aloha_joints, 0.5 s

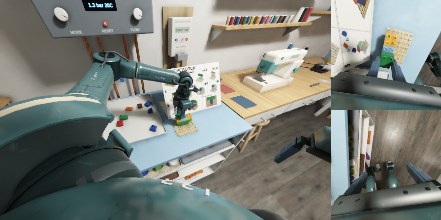R joints 100 41 -87 114 -79 96 -106, 394 -135 1008, 0 0 -100, 0 -100 0, 110. L joints 95 56 -108 98 -89 75 12, 471 297 868, 1 0 -100, -49 -87 0, 30. Torso joints 365. Base. Head 43 42. Camera 91 57 1299, 54 51 -67, 68 -73 0
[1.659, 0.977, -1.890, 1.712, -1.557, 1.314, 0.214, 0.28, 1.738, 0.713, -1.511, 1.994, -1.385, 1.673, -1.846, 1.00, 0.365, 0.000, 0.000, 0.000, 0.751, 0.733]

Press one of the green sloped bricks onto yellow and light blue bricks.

[1.623, 0.968, -1.899, 1.697, -1.577, 1.278, 0.212, 0.00, 1.737, 0.709, -1.512, 1.988, -1.386, 1.673, -1.849, 1.00, 0.365, 0.000, 0.000, 0.000, 0.748, 0.733]
